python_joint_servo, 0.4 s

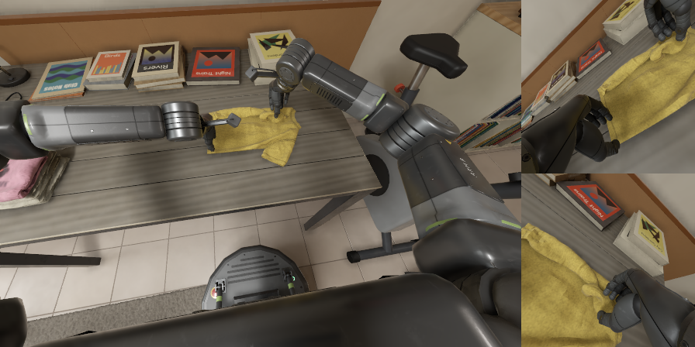R joints 83 30 -70 83 52 -80 49, 640 -156 802, -14 0 -99, 99 0 -14, 29, tips 15 25 125, 21 69 125, 4 69 125, -13 69 122, -28 71 109. L joints 102 32 -106 111 48 -71 90, 542 73 787, 1 0 -100, -100 0 -1, 37, tips 15 -21 124, 21 -73 126, 4 -73 125, -12 -74 122, -27 -76 109. Torso joints 181. Base. Head -9 52. Camera 162 -25 1244, 46 -8 -88, -15 -99 2
right.servo_j([1.448, 0.531, -1.228, 1.451, 0.899, -1.395, 0.861])
right.gripper.move(0.029)
right.move_thumb(0.015, 0.025, 0.125)
right.move_index(0.021, 0.069, 0.125)
right.move_middle(0.004, 0.069, 0.125)
right.move_ring(-0.013, 0.069, 0.122)
right.move_little(-0.028, 0.071, 0.109)
left.servo_j([1.785, 0.563, -1.847, 1.932, 0.830, -1.244, 1.577])
left.gripper.move(0.037)
left.move_thumb(0.015, -0.021, 0.124)
left.move_index(0.021, -0.073, 0.126)
left.move_middle(0.004, -0.073, 0.125)
left.move_ring(-0.012, -0.074, 0.122)
left.move_little(-0.027, -0.076, 0.109)
torso.move(0.181)
base.move(0.000, 0.000, 0.000)
head.move(-0.150, 0.902)

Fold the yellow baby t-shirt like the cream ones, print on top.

right.servo_j([1.376, 0.586, -1.244, 1.541, 0.759, -1.291, 0.932])
right.gripper.move(0.021)
right.move_thumb(0.015, 0.026, 0.124)
right.move_index(0.021, 0.067, 0.125)
right.move_middle(0.004, 0.067, 0.125)
right.move_ring(-0.013, 0.067, 0.122)
right.move_little(-0.028, 0.070, 0.109)
left.gripper.move(0.038)
left.move_index(0.021, -0.072, 0.125)
left.move_middle(0.004, -0.074, 0.125)
left.move_ring(-0.012, -0.073, 0.122)
